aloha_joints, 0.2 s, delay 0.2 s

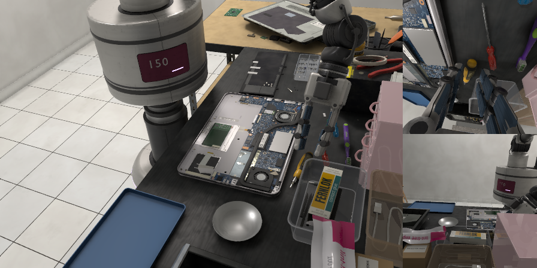R joints -39 71 75 -50 48 132, 555 229 51, 34 -46 -82, 81 58 1, 34. Torso joints 99. Camera 1081 -179 616, -75 21 -63, 34 93 -10
[-0.673, 1.243, 1.307, -0.880, 0.842, 2.310, 0.28, 0.099]

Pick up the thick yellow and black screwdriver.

[-0.652, 1.279, 1.292, -0.905, 0.820, 2.322, 0.28, 0.099]
